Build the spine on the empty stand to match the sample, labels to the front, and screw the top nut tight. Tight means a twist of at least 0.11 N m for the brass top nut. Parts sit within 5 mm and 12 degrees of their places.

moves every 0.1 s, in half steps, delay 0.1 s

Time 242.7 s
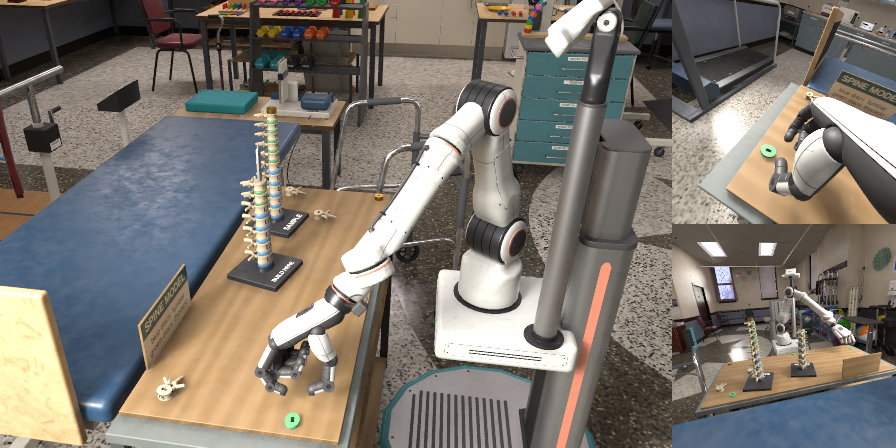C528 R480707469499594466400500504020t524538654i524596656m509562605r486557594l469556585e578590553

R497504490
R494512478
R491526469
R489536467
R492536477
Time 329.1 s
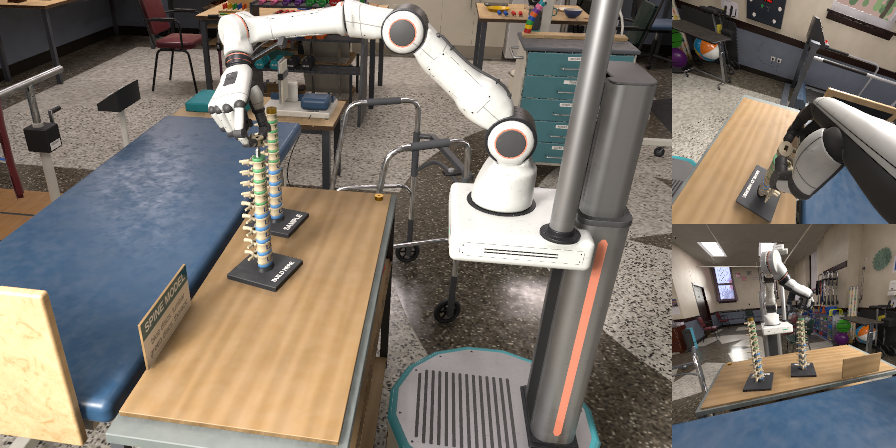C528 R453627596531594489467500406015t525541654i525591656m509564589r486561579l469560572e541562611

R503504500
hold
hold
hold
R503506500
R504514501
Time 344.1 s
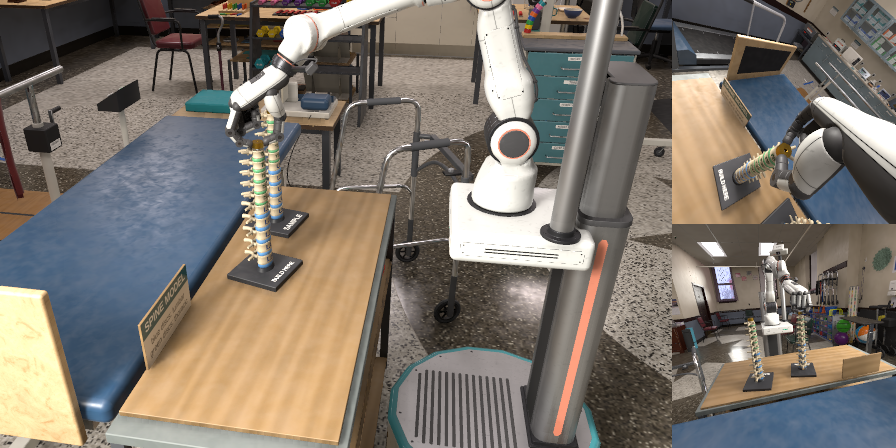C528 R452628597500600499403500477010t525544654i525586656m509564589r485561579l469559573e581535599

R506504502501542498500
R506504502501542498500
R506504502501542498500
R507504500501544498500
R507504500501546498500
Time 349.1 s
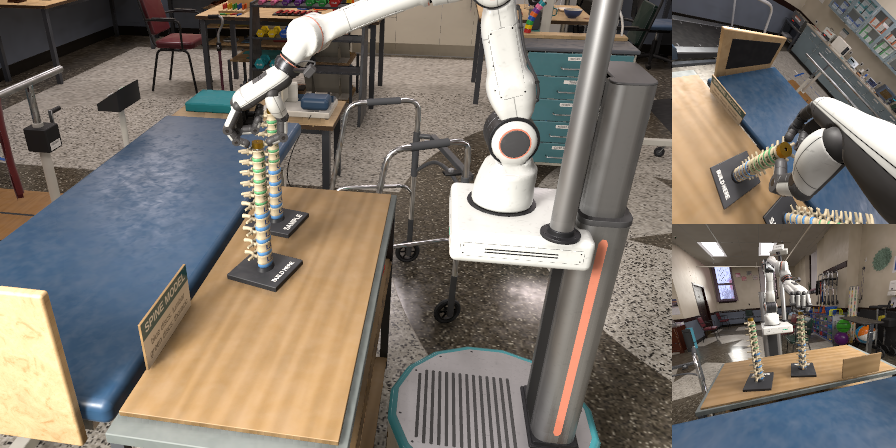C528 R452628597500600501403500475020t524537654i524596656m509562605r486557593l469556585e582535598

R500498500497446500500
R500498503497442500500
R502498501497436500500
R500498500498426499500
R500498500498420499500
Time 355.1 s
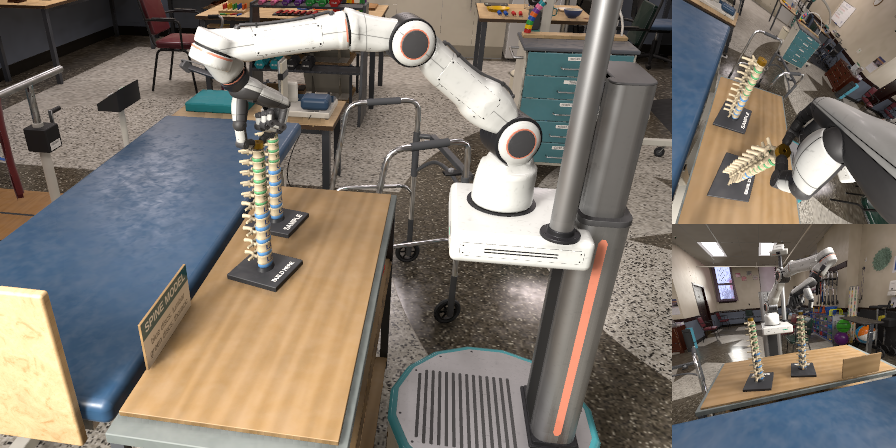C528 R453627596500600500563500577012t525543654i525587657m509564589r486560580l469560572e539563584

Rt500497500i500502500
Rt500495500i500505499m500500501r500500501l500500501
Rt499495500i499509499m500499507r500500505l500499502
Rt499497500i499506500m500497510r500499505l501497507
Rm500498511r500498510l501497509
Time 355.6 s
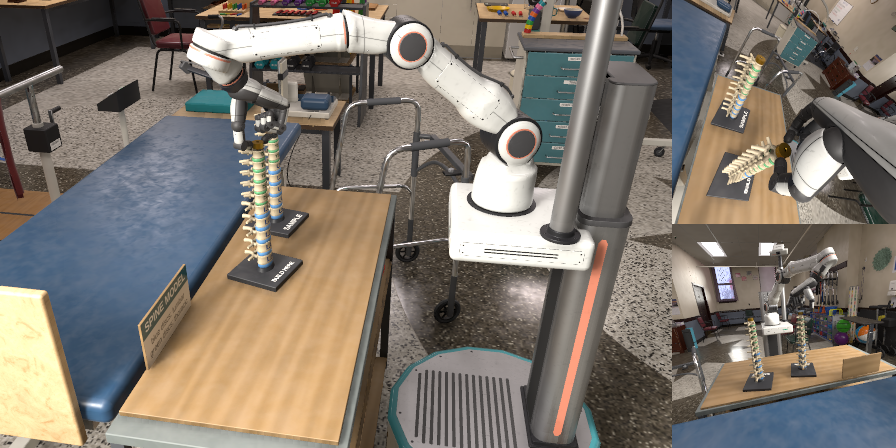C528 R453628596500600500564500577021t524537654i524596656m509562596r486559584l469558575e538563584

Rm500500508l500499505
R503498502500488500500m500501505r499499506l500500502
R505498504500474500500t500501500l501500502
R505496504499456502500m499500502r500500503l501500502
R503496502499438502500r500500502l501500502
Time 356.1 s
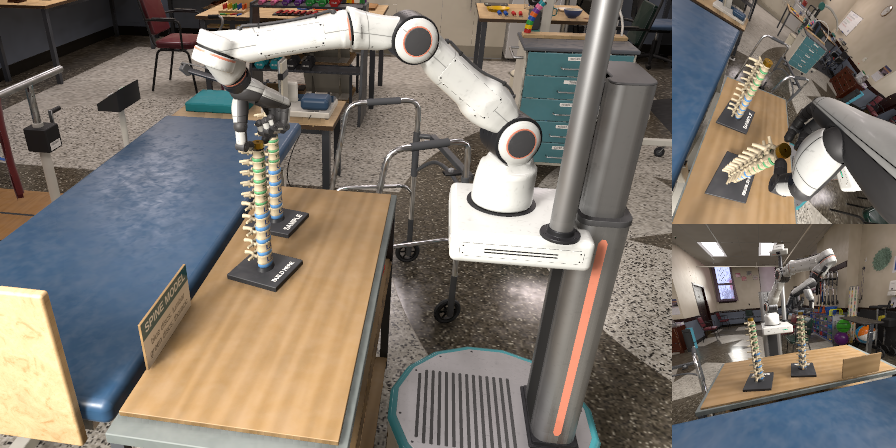C528 R453628596501600500548500588020t524537654i524596656m509562605r486557593l469557582e544558583

R503498502499426502500m500500501l500499502
R503498502500418503500
R503498502499414504500
R503496502499412504500l501500501
R502496504499412504500
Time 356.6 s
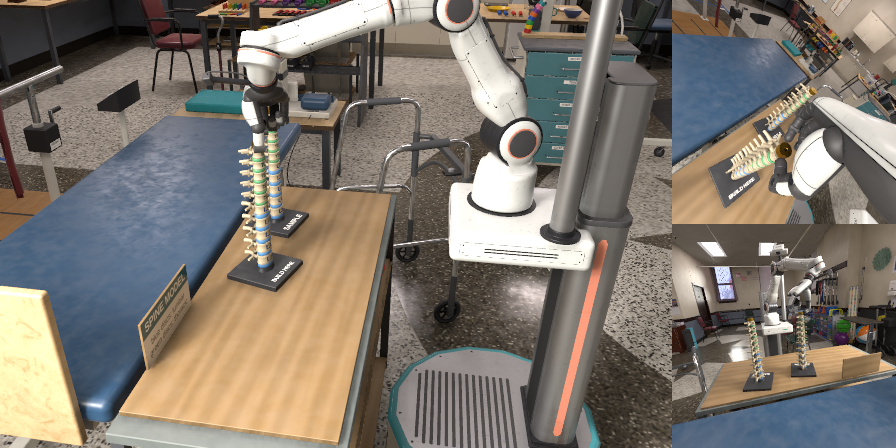C528 R453628596501600500482500598020t524537654i524596656m509562605r486557594l469556584e561544586

R503496502498412503500l501500500
R503496502498414503500
R502496504499420504500
R502496504498426506500
R500496503496436505500
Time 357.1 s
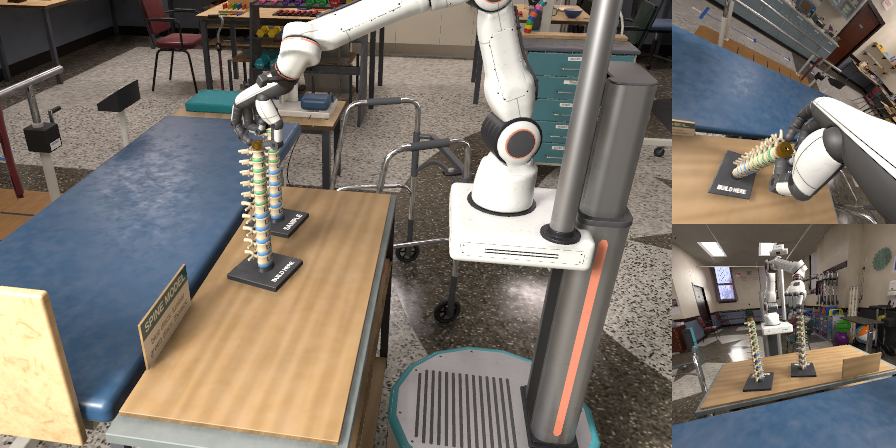C528 R453628596502600501413501550020t524537654i524596656m509562605r486557594l470556585e583535593

R502496504498444503500
R500496503498450503500
R500496503498454503500
R500496503499458502500
R502496504499458502500
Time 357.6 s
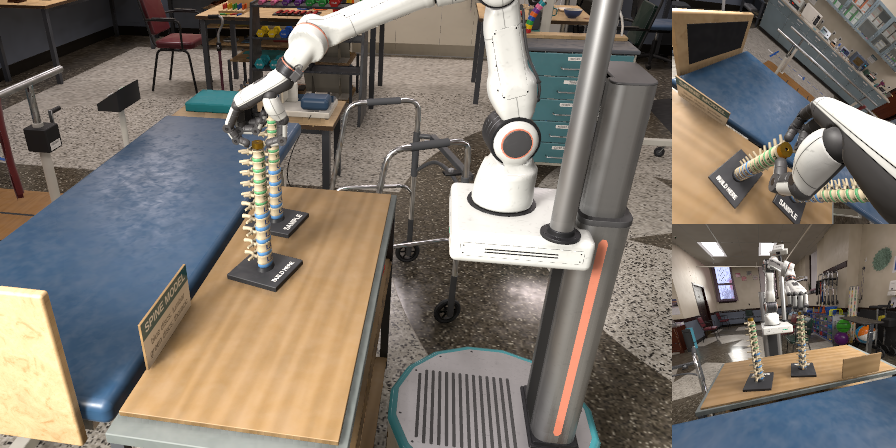C528 R453628596501600501400501505020t524537654i524596656m509562605r486557594l470556585e585534596

R500498503499458502500
R500498503499456502500
R500498503497454500500
R500496503497450500500
R500496500497446500500
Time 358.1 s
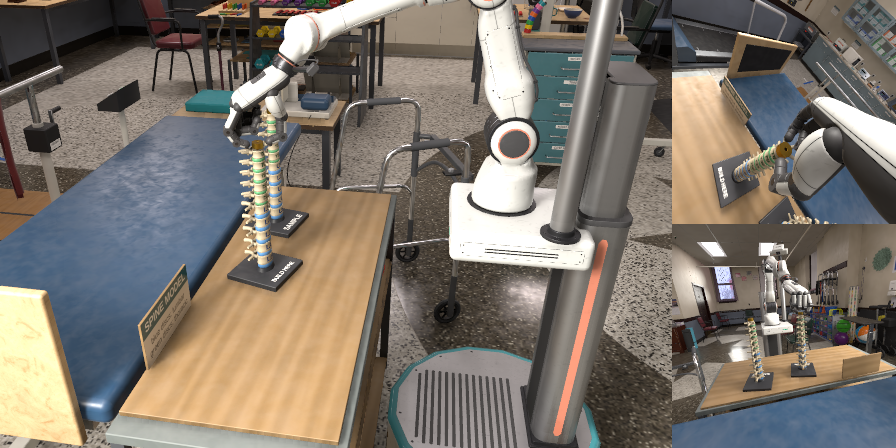C528 R452628597501600501407501463020t524537654i524596656m509562605r486557594l470556585e580535599

R500498500497442500500
R500498500497434500500
R501498498497424500500
R502498501497418500500
R502498501498414499500
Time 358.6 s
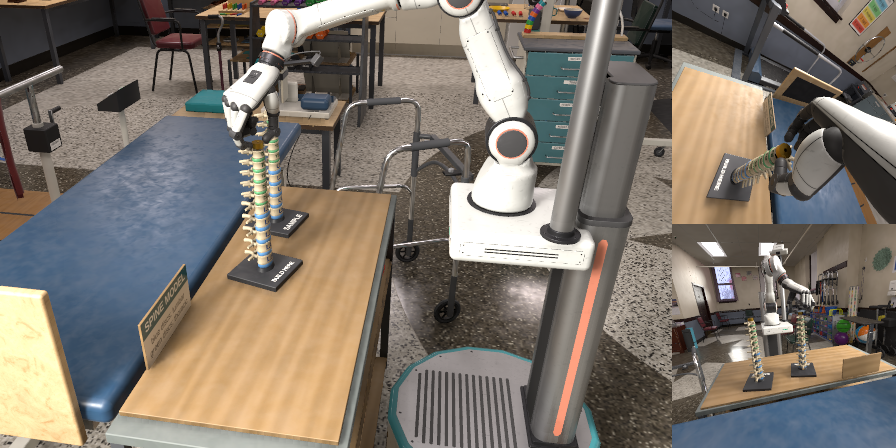C528 R452628596499600501449500414020t524537654i524596656m509562605r486557594l470556585e565542604

R503498500500412497500
R503500500500414497500
R503500500498432496500t500506500i500494500
R503498500498452496500t500507500i500493500
R503498500500472497500t500504500i500495500
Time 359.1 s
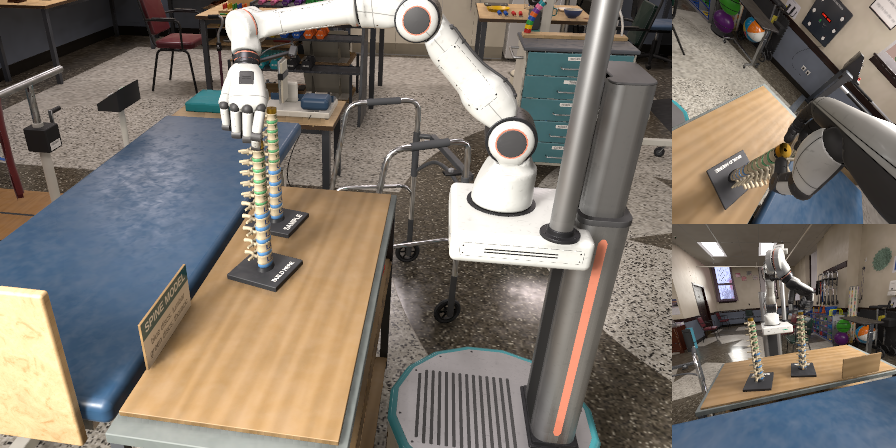C528 R452628596499600500513500401013t524542654i524591656m509562605r486557594l470556585e545556608

Ri500495500
R503498500500498497500t500501500i501495500
Rt500502500i500495500
Rt500499500i500499499
Rt501503499i501496498m500500498r500500498l500500498
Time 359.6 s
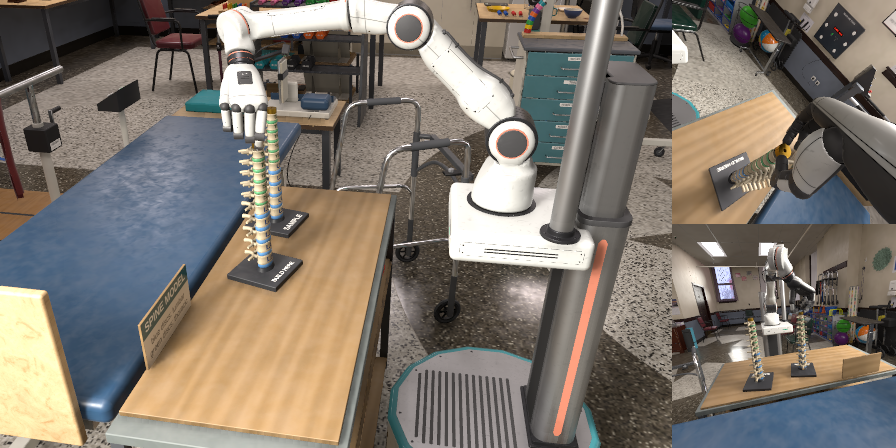C528 R452628596500600500518500402011t524543654i525587657m509562605r486557594l470556584e543558607

Rt501507497i502492496m500499495r500500496l501500496
Rt501510496i502490495r500500496
Ri501491496m500500495r500500496l501501496
Rt501510497i501490496m500500495r500500496l501501496
Rr500501496
Rm500500496r500501496l500501497
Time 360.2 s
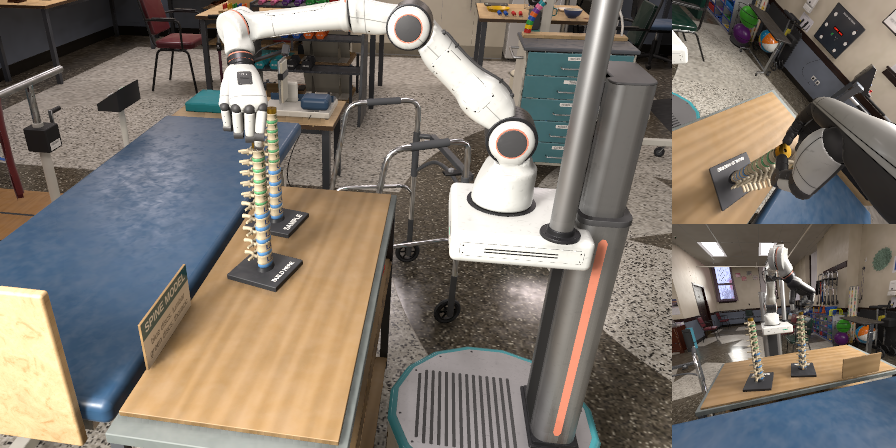C528 R452628596500600500518500402008t524544654i525586656m509561597r486557587l470557578e543558607

Rm500500496r500501496l500501497
R502500501500506500500
R502500501500514500500m500501496r500501496l500501497
R503500502500528500500
R503500502500542500500
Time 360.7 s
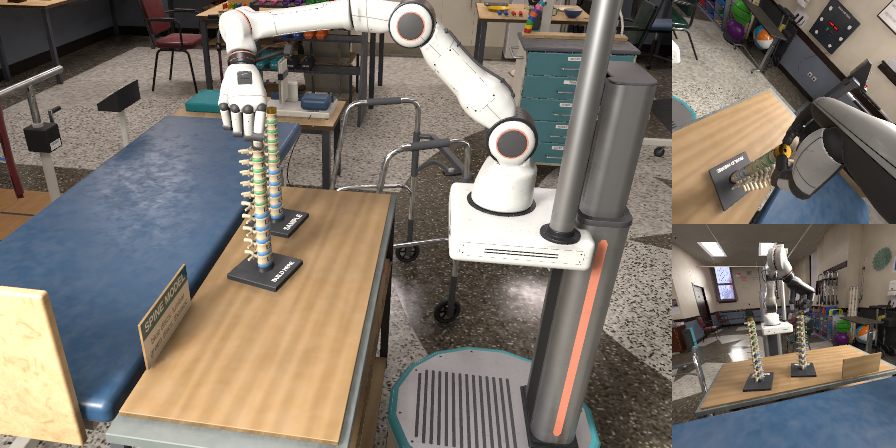C528 R452628596500600500511500401008t524544654i525586656m509562591r486558581l469558574e544557608

R502500504500558500500m500502498r499502499l500501499
R502500504499574502500
R504500505500584503500
R505500504500588503500r500502499
R505500504500584503500
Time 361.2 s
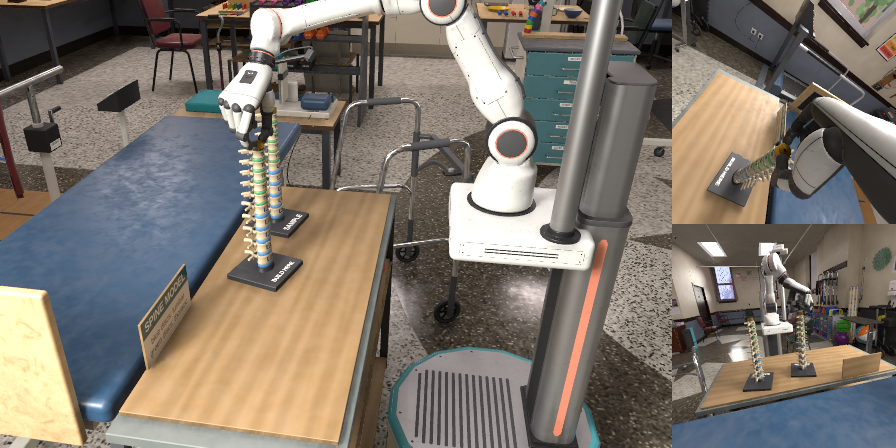C528 R452628596501600500449501414009t524545654i525586656m509564589r486560580l469560572e560544606

R505502504500578503500
R505502504500570503500
R506502502502562501500
R506502502502556501500
R506502502502552501500
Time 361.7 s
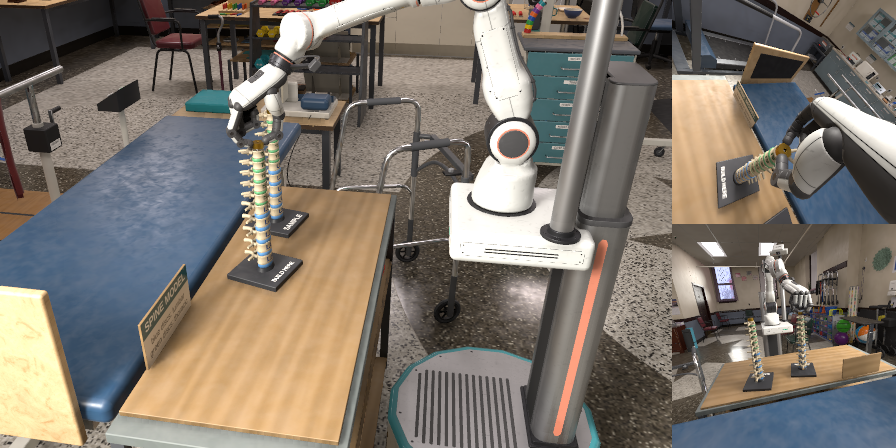C528 R452628596501600499405501469009t525545654i525586656m509564589r486561579l469560572e581535599

R506502502502548501500
R506502502503544500500
R506502502503542500500
R506502502503542500500
R506502502501542498500
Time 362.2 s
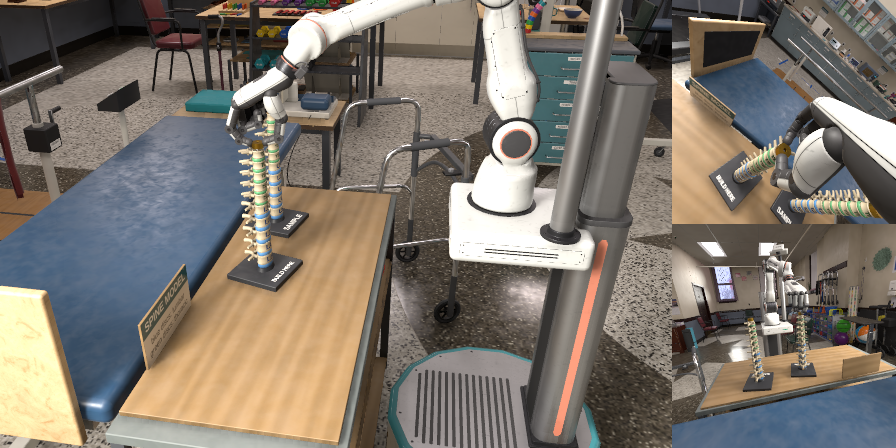C528 R452628597500600499401500511009t525545654i525586657m509564589r486561579l469560572e585534596

R507504500501544498500
R507504500501550498500
R507504500501558498500
R507504500502566497500
R507504500502576497500
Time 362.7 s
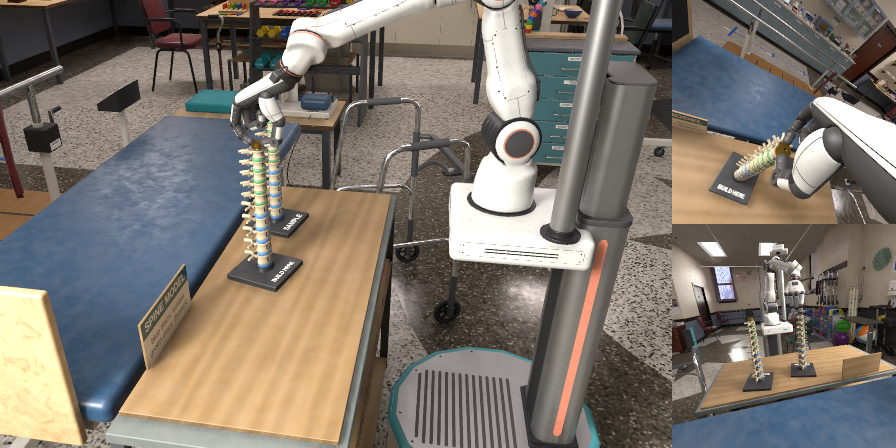C528 R452628597500600499418501558009t525545654i525586657m509564589r486561579l469560572e582535593

R507504500502586497500
R506502499502590497500
R506502499502590497500
R506502499502592497500
R504502501501590496500
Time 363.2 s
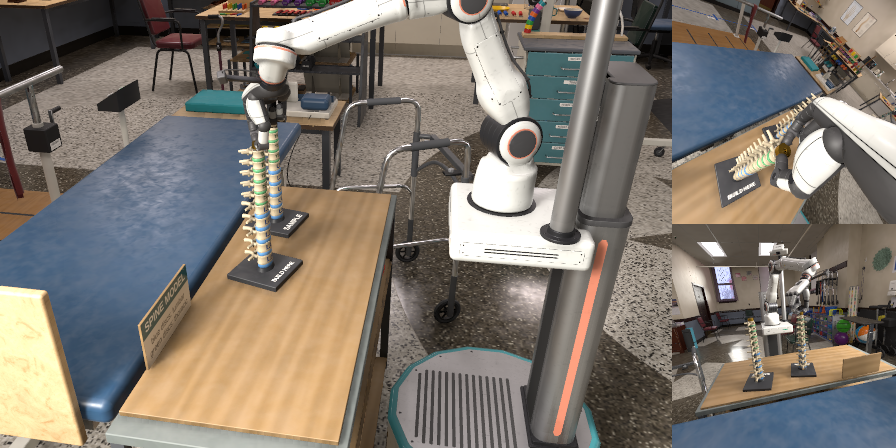C528 R453627596498600500487500599009t525545654i525586656m509564589r486561579l469560572e563543586

R504502501501586496500
R504500501501580496500
R503500500501568496500
R503500500500556497500t500508497i501492497
R503500500498542499500t500503499i500497499
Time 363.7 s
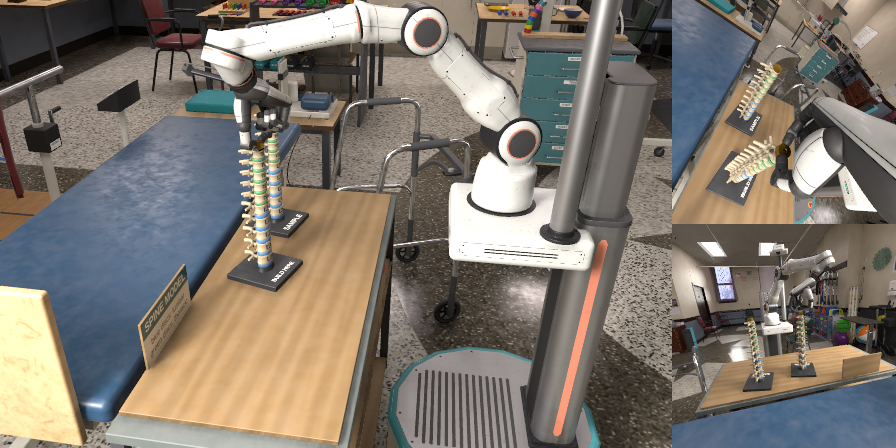C528 R453628596499600501553500585009t525544654i525586657m509564589r486561579l469560572e543559583

R503500500498526499500t500499500i500501500
R504500501498514499500t501498500
Rt501498500i500502500
Rt501498500i500502500
R502500501t500494501i499507500m500499503r500499502l500499502
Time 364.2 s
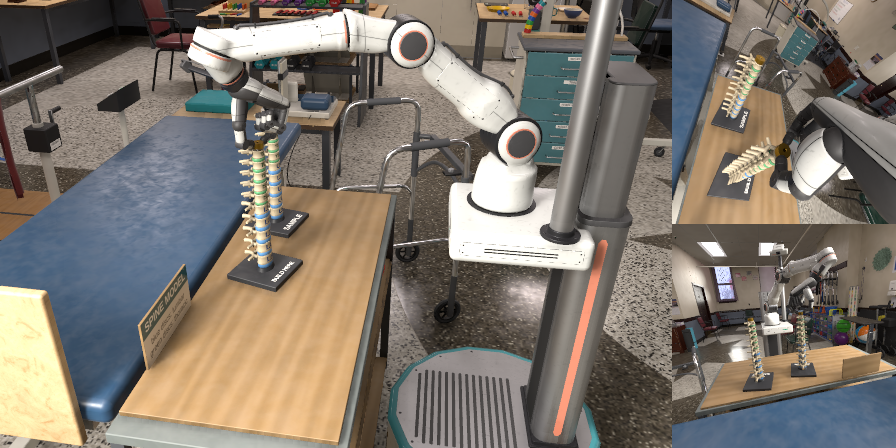C528 R453628596500600500564500577014t525541655i525588657m509564589r486561579l469560572e539563584

Rt499494500i499508499m500499508r500500505
Rt499497500m500499508r500499506l501497507
Rm500500509r500495506l502496506
R503498502500496500500m500499508r500496506l501498507
R503498502500486500500m500499507r499501505l501499505
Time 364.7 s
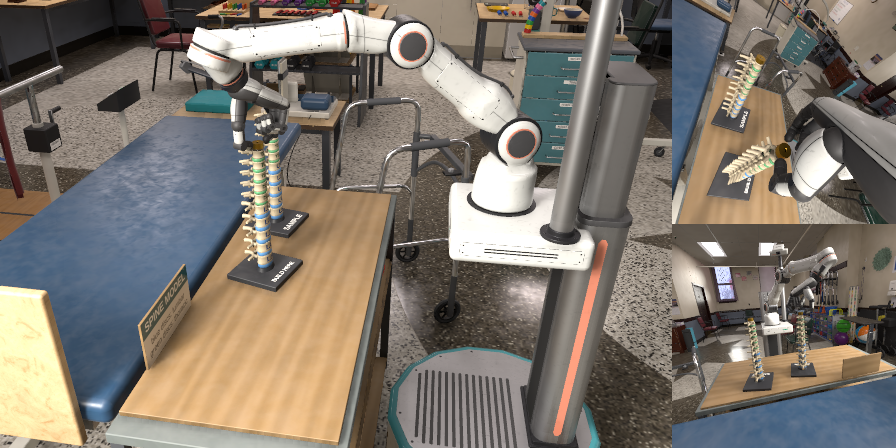C528 R453628596500600500563500577022t524537655i524596656m509563600r486557587l470555579e539563584

R505498504500472500500r500501505l500501504
R505496504500452500500r500500503l500500502
R503498502499434502500r500499502
R503498502500424503500l501500501
R503498502499418504500i500499500r500500501
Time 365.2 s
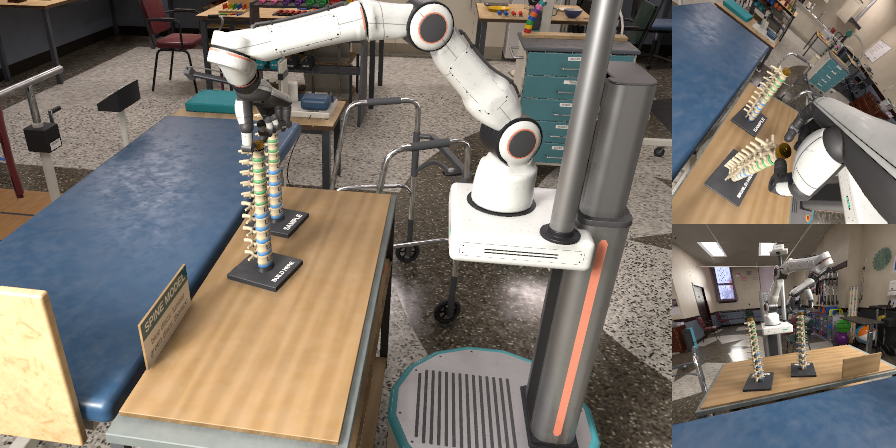C528 R453628596501600500519500598021t524537655i524596656m509562605r486557593l469555584e552550584

R503496502498414503500
R503496502499412504500
R502496504499410504500
R503496502499410504500
R502496504499416504500
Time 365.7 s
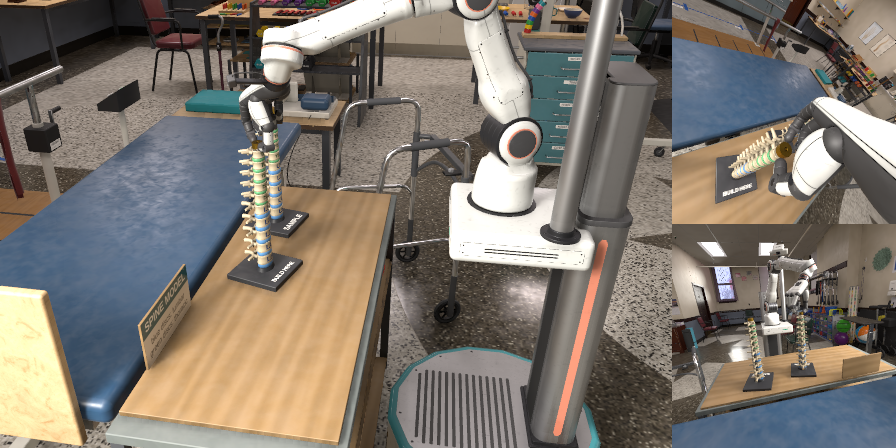C528 R453628597501600500440501580021t524537655i524596656m509562605r486557594l470556585e575537590

R503496502499422504500
R500496503498428503500
R500496503498438503500
R499496504498446503500
R502496504499452504500
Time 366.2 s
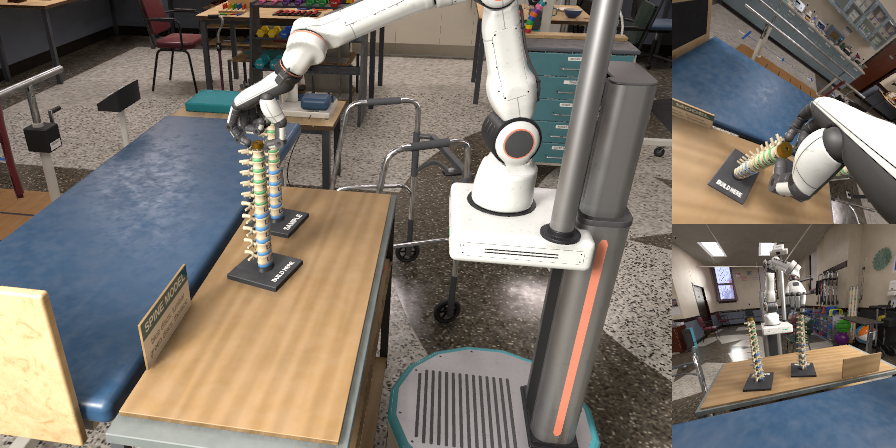C528 R453628596502600501406501533021t524537655i524596656m509562605r486557594l470556585e584534594

R502496504498456503500
R500496503498458503500
R499498504499458502500
R500498503499458502500
R500496503497456500500
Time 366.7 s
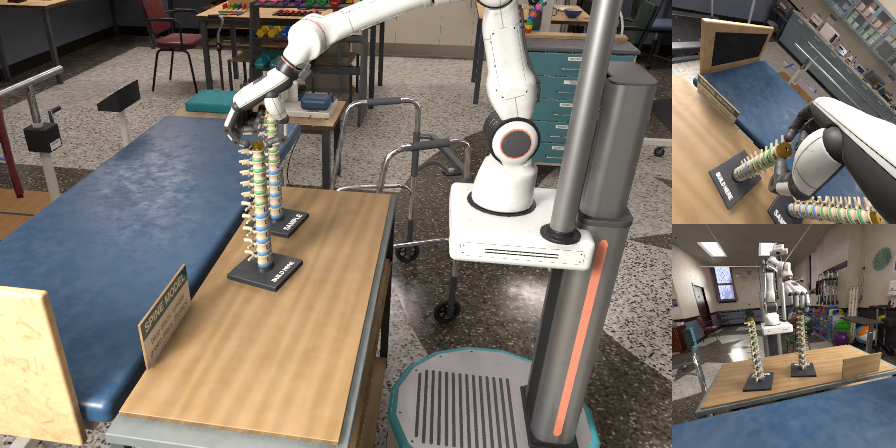C528 R452629597500600501401500488021t524537655i524596656m509562605r486557594l470556585e584534597

R500498503497452500500
R500498503499446502500
R500498500499442502500
R500496500497440500500
R500498500498432499500
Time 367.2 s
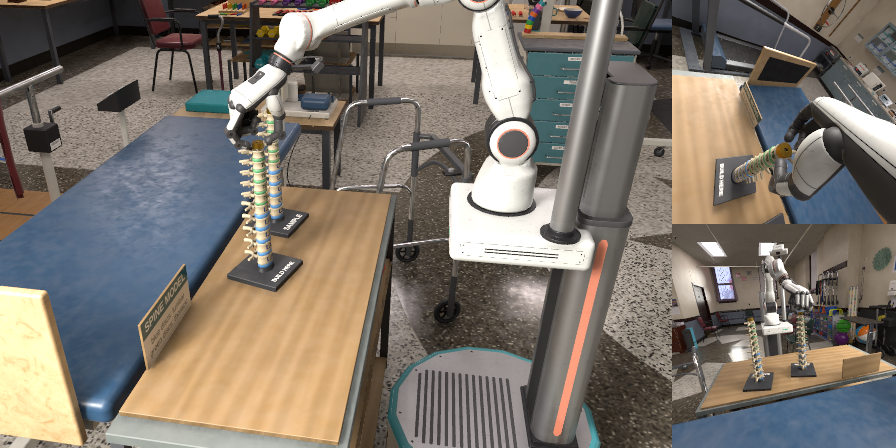C528 R452628596500600501419500441021t524537655i524596656m509562605r486557594l470556585e575537601

R500498500498422499500
R500498500498416499500
R503498500497412498500
R503498500497414498500
R503498500498418496500t500502500i500498500
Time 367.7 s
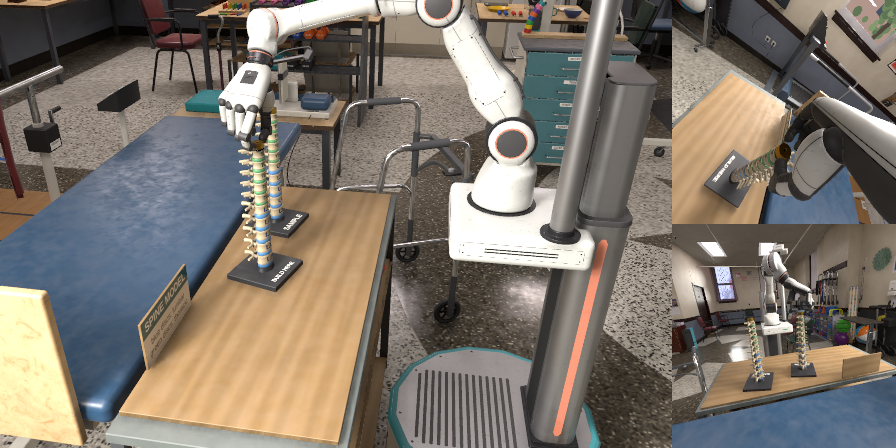C528 R452628596498600501484500401021t524537655i524596656m509562605r486557594l470556585e554549607

R503498500500436497500t500508500i501493501
R503500500500458497500t500505500i500495501
R504500501500478497500i500495500
Rt500501500i501494500
R502498501
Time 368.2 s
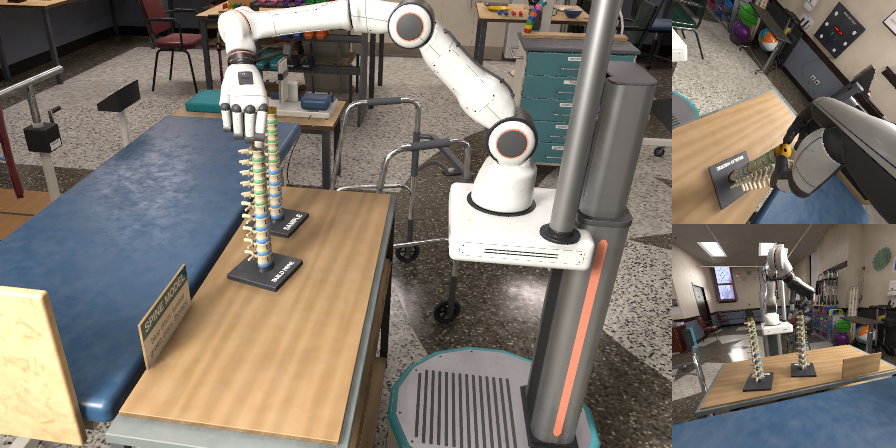C528 R452628596499600500518500402011t524543655i525588657m509562605r486557594l470556585e543558607

Rt500503500i500499500
Rt500502499i500497498r500500499l500500499
Rt501505497i501493496m500500496r500500496l500500496
Rt501509496i502489495l501500496
Rm500500495r500500496l501501496
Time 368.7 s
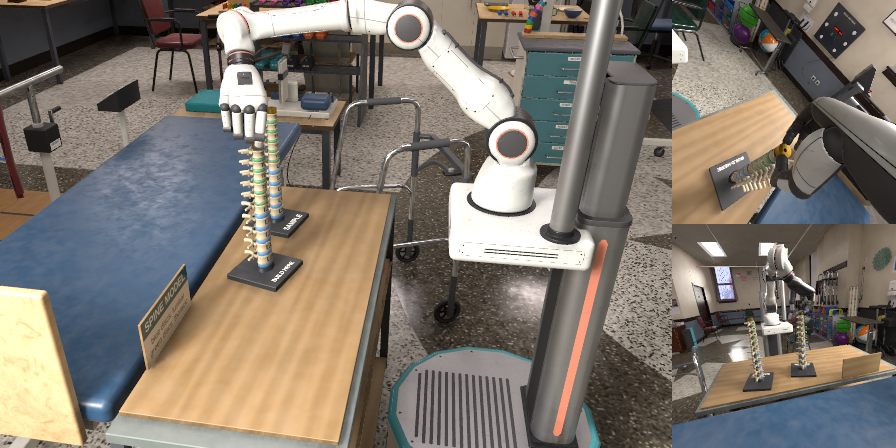C528 R452628596500600500518500402009t525544654i525587657m509562603r486557591l470556582e543558608

Rt501510496i502489495m500500495r500500496l501501496
Rr500500496
Rm500500496r500501496l500501497
Rt501509497m500500496r500501496l500501497
hold
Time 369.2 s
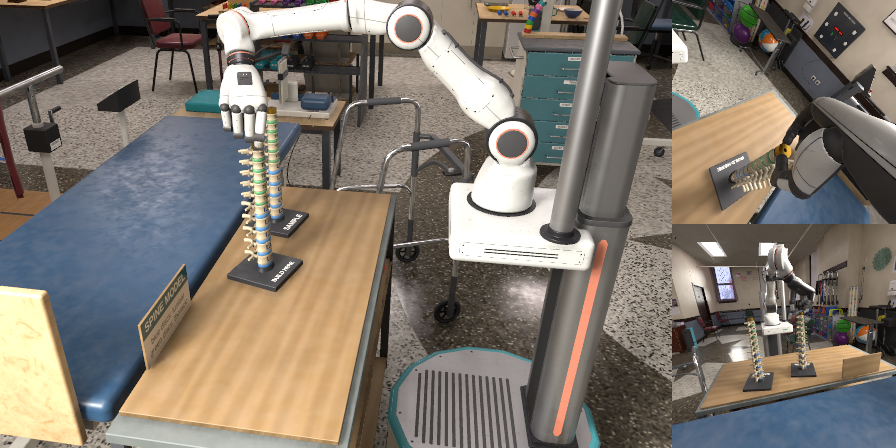C528 R452628596500600500518500402008t525544654i525586656m509562595r486558584l470558576e543558607

R503498502500508500500m500500496r499501496l500501497
R503498502500518500500
R503498502498532499500m500501497r499502498l500501498
R503498502498548499500
R503498502500564500500m500502498r500502499l500501499
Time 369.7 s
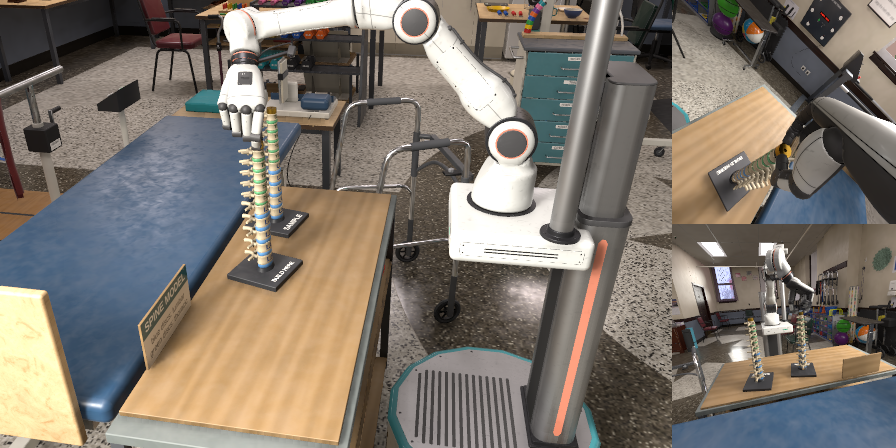C528 R452628596501600500495500400009t524545654i525586656m509563590r486560580l469559573e549553607

R503498502500578503500
R504498505500586503500
R505500504500590503500
R505500504500582503500
R505500504500576503500
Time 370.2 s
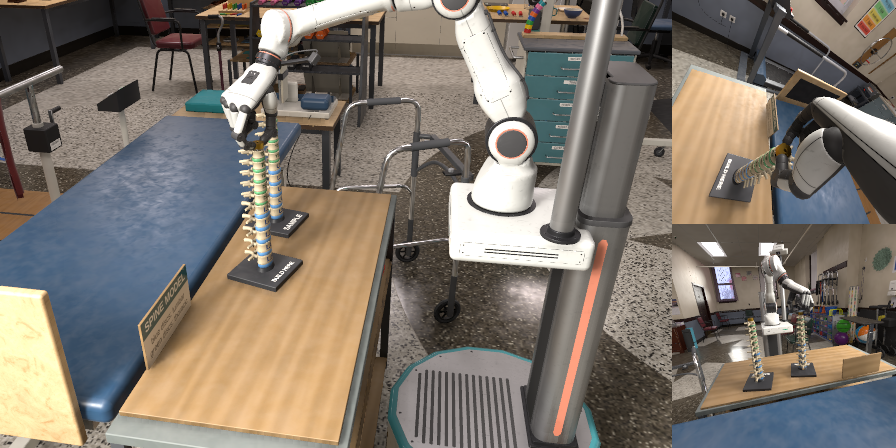C528 R452628596502600500428501431009t524545654i525586656m509564589r486561580l469560572e570539603

R505500504500568503500
R506500502500562503500
R506500502502554501500
R506500502502550501500
R506500502502546501500
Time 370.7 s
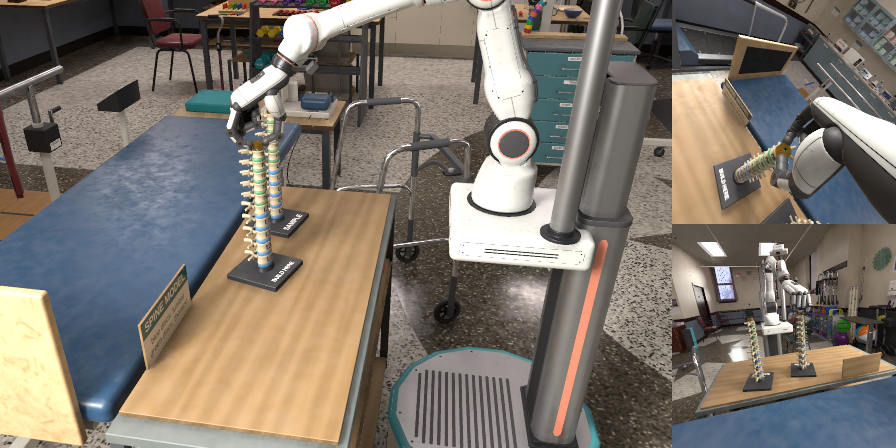C528 R452628597501600499403501476009t525545654i525586656m509564589r486561580l469560572e581535599

R506500502502544501500
R506502502503542500500
R507502500501542498500
R507502500501544498500
R507502500501546498500
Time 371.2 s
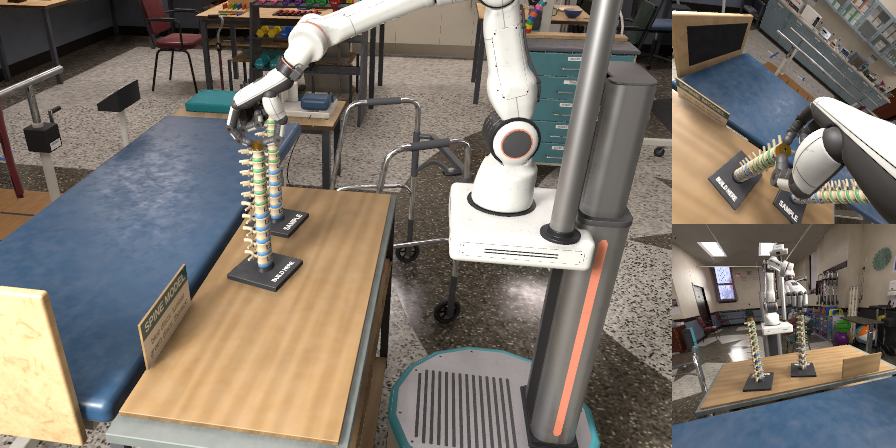C528 R452628597500600499402501521009t525545654i525586656m509564589r486561580l469560572e585534595

R507502500501552498500
R507502500501560498500
R507502500503568500500
R507502500502580497500
R506502499502588497500
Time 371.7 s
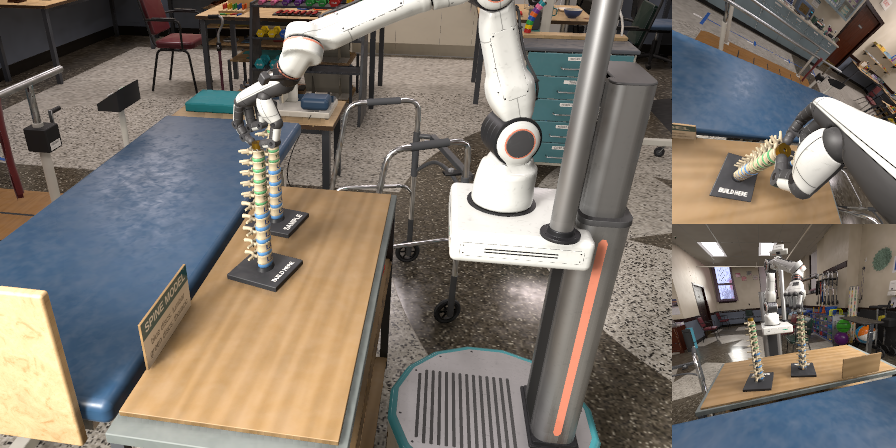C528 R452628597500600499431500573009t525544654i525586656m509564589r486561580l469560572e579536591

R506502499502590497500
R506500499502590497500
R506500499501590496500
R504500498501590496500
R504500498501584496500
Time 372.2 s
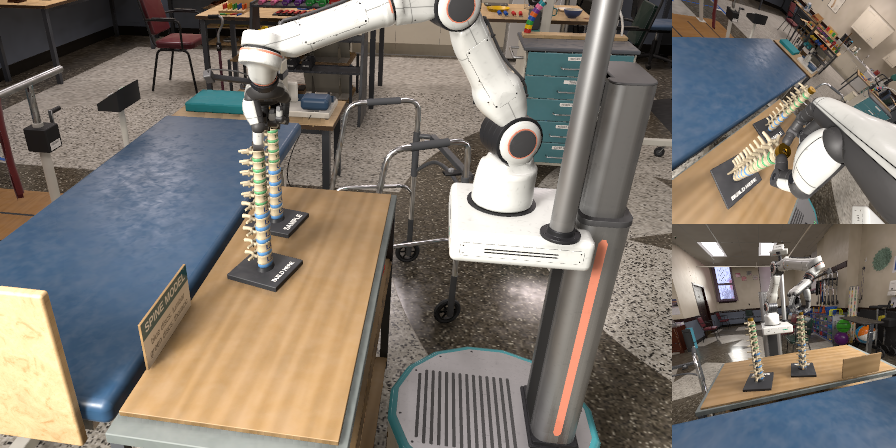C528 R453628596499600500509500600010t525544655i525586656m509564589r486561580l469560572e556547585

R503500500500576497500
R504500501500566497500
R503498500500552497500t500506498i501494498
R503500500500536497500t500501500i500499500
R503500500498522499500t500499500i500501500
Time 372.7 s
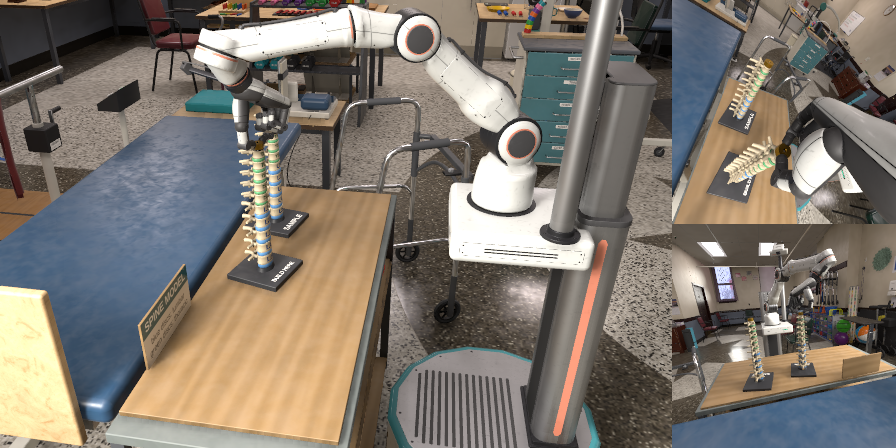C528 R453628596500600501560500580010t524544655i525586657m509564589r486561580l469560572e540561584

R503500500498510499500t501499500i500501500
Rt501498499i500502499
Rt501497499i500502499
Rt499493500i499509499m500499505r500499502l501498503
Rt499496500i499508500m500498510r500495505l500498504
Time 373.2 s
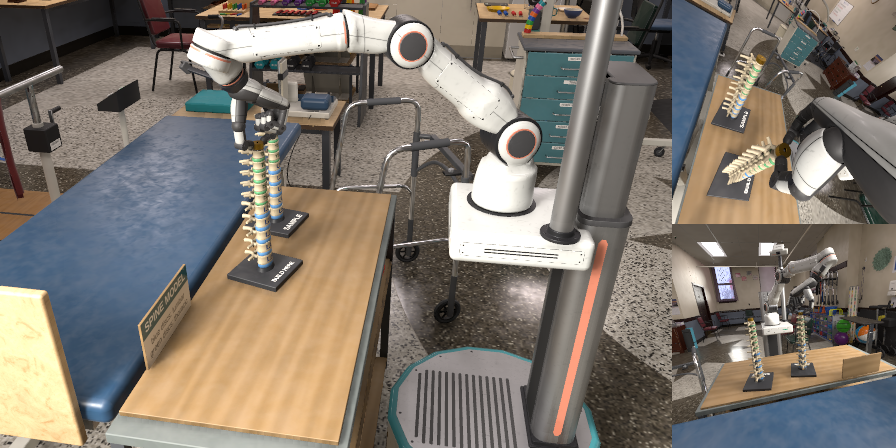C528 R453628596500600500563500577015t525540654i525589656m509564589r486561580l469560572e539563584

R503498502i499505500m500497511r500498508l501497508
Rm499499509r500499506l501499505
R503498502500496500500m499500506r500500504l500500504
R503498502500484500500m500501504r500500503l500500502
R505498504500466500500r500500503l500500502
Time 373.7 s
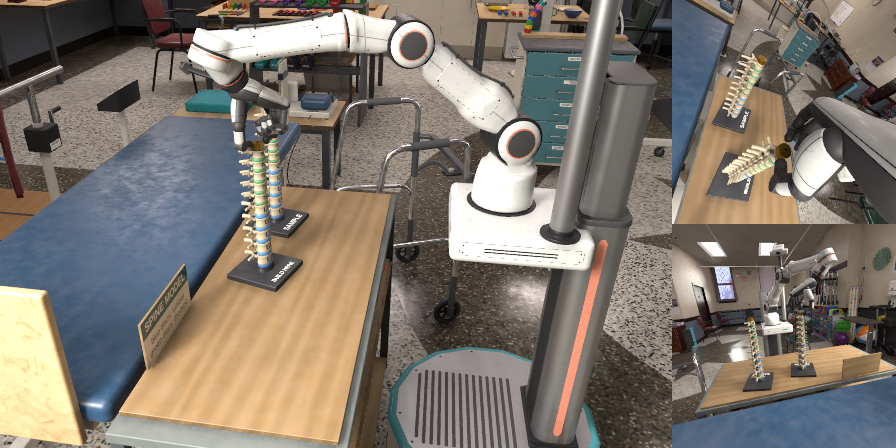C528 R453628596500600500561500579021t524537654i524596656m509562604r486557589l469557581e539563584

R505496504499446502500r500500503l501500502
R503498502499430502500r500500503l501500502
R503498502500422503500
R503498502499416504500l501499501
R503496502499412504500r500500501
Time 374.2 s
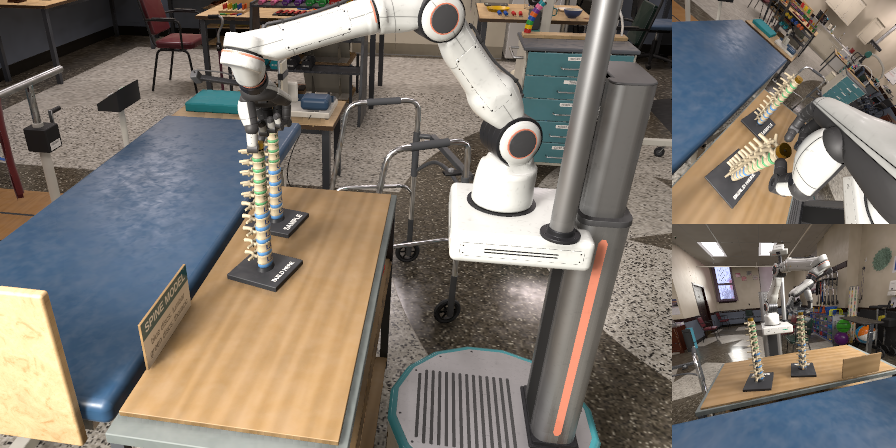C528 R453629596501600500507500600021t524537654i524596656m509562605r486557593l470557584e553549584

R502496504499410504500l500499501
R502496504499410504500
R503496502498410503500
R503496502499418504500
R500496503499422504500
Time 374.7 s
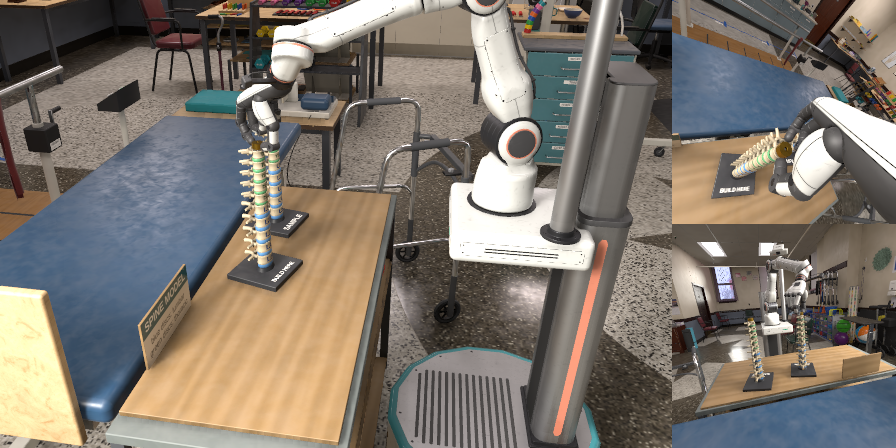C528 R453629597502600500426501567021t524537654i524596656m509562605r486557594l469555585e579536592

R500496503498432503500
R500496503498442503500
R500496503498448503500
R502496504498452503500
R501496506498456503500
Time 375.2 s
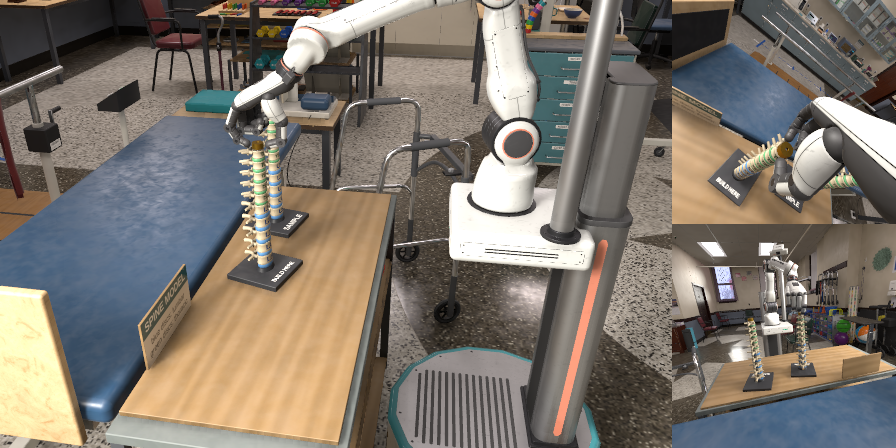C528 R453629596501600501401501517021t524537654i524596656m509562605r486557594l469555585e585534595

R500496503498458503500
R500496503499458502500
R500496503499456502500
R500498503499454502500
R502500501497452500500
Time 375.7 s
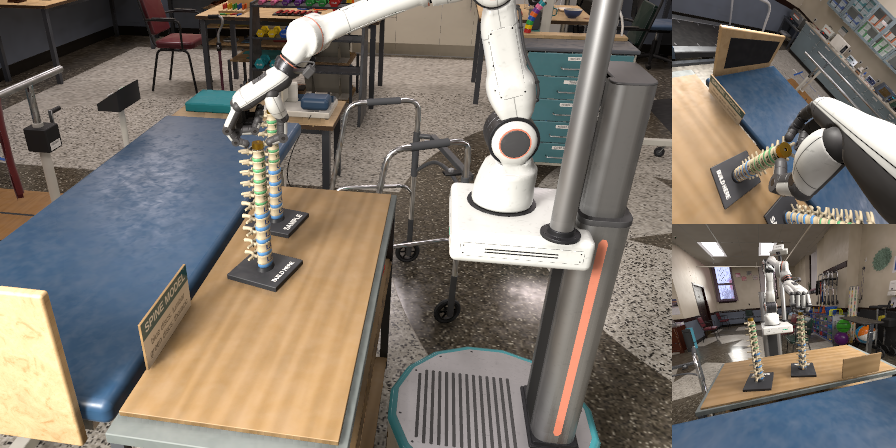C528 R452629597500600501403501476021t524537654i524596656m509562605r486557594l469555585e582535598

R500498500497448500500
R499496502497442500500
R500496500497436500500
R502498501497428500500
R502498501498422499500
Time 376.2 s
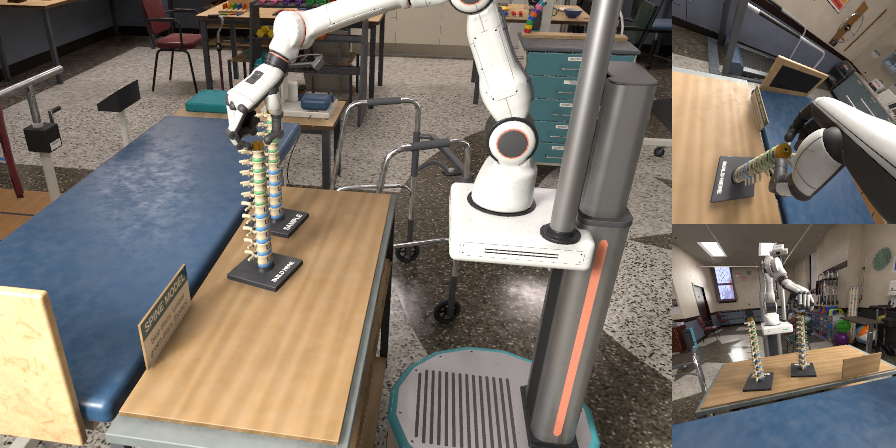C528 R452628596499600501431500427021t524537654i524596656m509562605r486557594l469555585e570539603

R500498500498416499500
R501498498498412499500
R502500501498414499500
R503500500498422496500t500504500i500496500
R503500500498444496500t500510500i501491500
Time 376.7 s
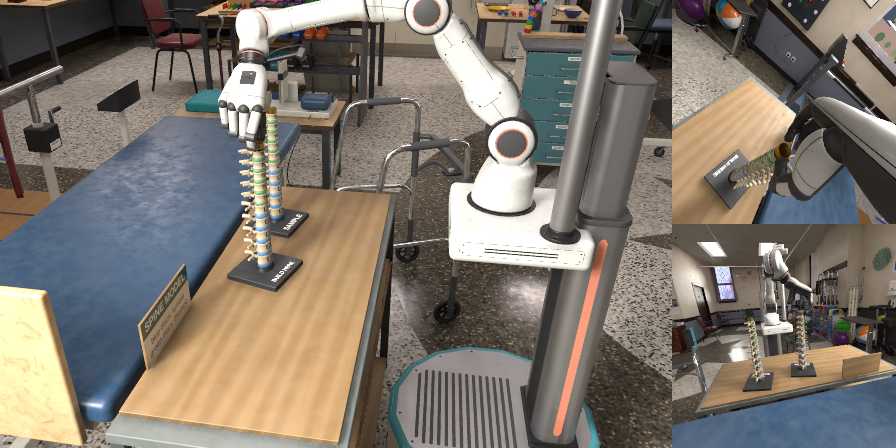C528 R452628596498600500495500400021t524537654i524596656m509562605r486557594l469555585e553550607

R503500500500464497500t500504500i500495500
R504498501501484496500t500501500i500495500
R503498500t500495500i501495500
R502498501500500497500
Rt501500500i500499499
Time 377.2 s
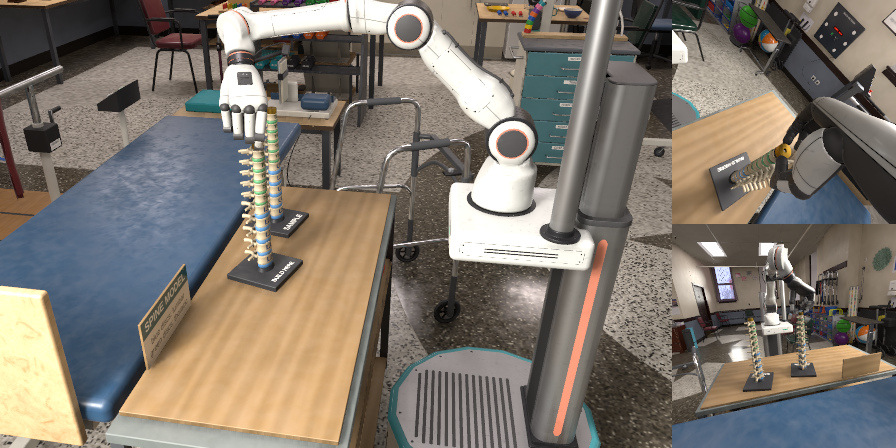C528 R452628596500600500518500402014t524540654i525587657m509562605r486557594l469555585e543559608

Rt501506499i501497498m500500498r500500498l501500498
Rt501510497i501493496m500500495r500500496l501501496
Rt501510497i502490496r500500496
Ri501491496m500500495r500500496l501501496
Rt501509497i502490496m500500496r500500496l501501497
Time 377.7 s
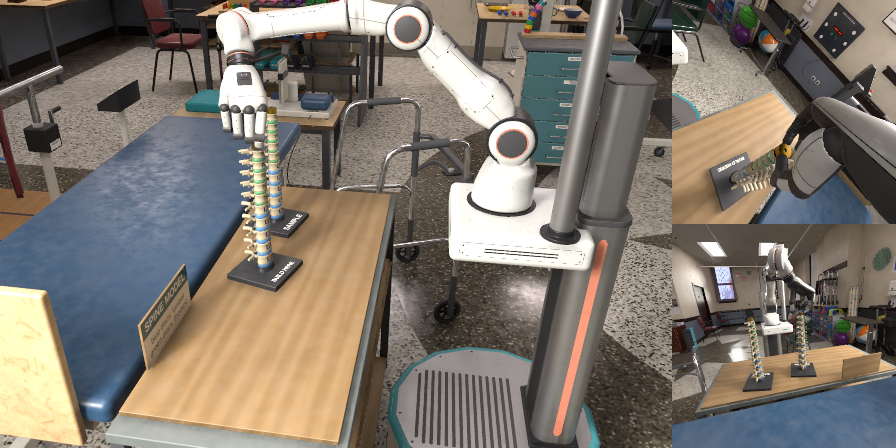C528 R452628596500600500518500402009t525544654i525586656m509562599r486557589l470556580e543559608

Rm500500496r500500496l501501497
Rm500500496r500501496l500501497
Rm500500496r500501496l500501497
Rm500500496r500501496l500501497
Rm500500496r499501496l500501497
